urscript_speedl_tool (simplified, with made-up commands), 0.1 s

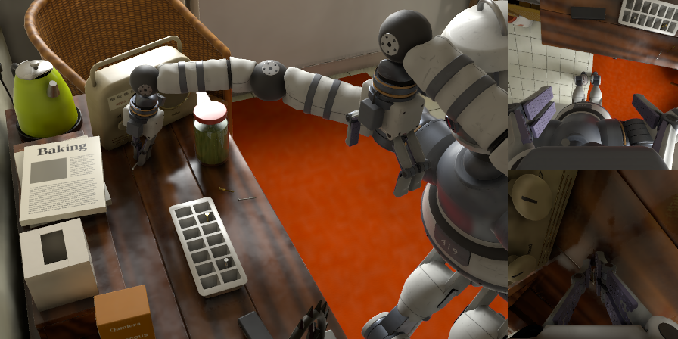R -271 910 1057, -18 98 7, 90 19 -38, 7. L 202 601 672, 0 100 0, -52 0 85, 120. Camera 930, 1 67 74, 100 -1 0

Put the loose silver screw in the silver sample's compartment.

right: speedl(in_tool([-0.025, 0.089, -0.015, -0.27, 0.05, 0.08]), a=5)
right: rq_move(245)
left: speedl(in_tool([0.000, 0.000, 0.000, 0.00, 0.00, 0.00]), a=5)
left: rq_move(0)
